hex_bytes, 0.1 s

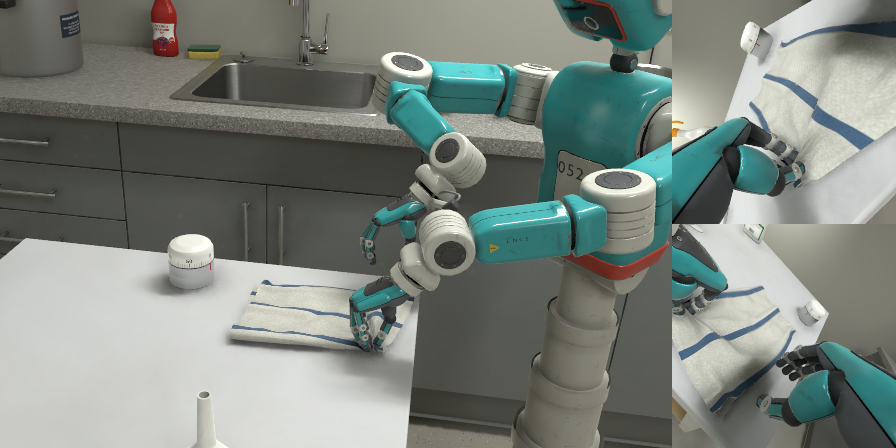R 89 478 890, -5 97 -22, -100 -5 4, 30, tips 10 11 82, 14 51 82, 2 51 82, -8 51 80, -19 52 72. L 60 521 762, -4 99 -14, 98 1 -22, 0, tips 9 -20 82, 12 -30 82, 5 -29 83, -9 -28 80, -17 -30 72. Camera 1452, 2 43 90, 100 -4 0

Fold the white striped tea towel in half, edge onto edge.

8008008008008008008418008008008008008008008008008008008008008008007F97FA7E2800800800FFF800800800800800800800800800800800800800800800
